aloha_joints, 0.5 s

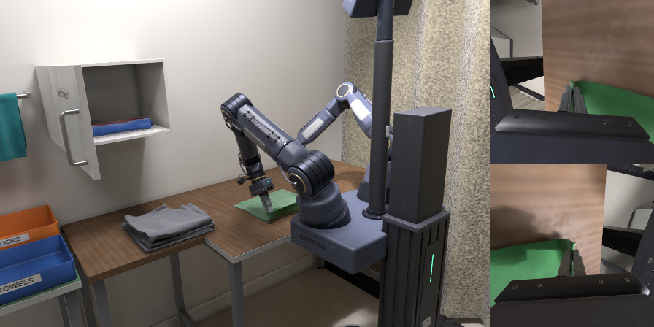R joints 7 57 16 92 -31 69 -59, 398 -144 54, -49 -1 -87, -87 -2 49, 4. L joints 0 57 11 93 -24 65 -58, 391 112 54, -48 -1 -88, 88 2 -48, 4. Torso joints 537. Base. Camera -718 958 665, 80 -53 -28, -57 -82 -6
[-0.004, 0.997, 0.193, 1.628, -0.417, 1.132, -1.011, 0.04, 0.118, 1.000, 0.286, 1.609, -0.534, 1.203, -1.026, 0.04, 0.537, 0.000, 0.000, 0.000]

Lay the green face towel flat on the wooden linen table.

[0.028, 1.237, 0.197, 1.250, -0.317, 1.548, -1.118, 0.00, 0.118, 1.245, 0.269, 1.221, -0.429, 1.615, -1.145, 0.02, 0.537, 0.000, 0.000, 0.000]
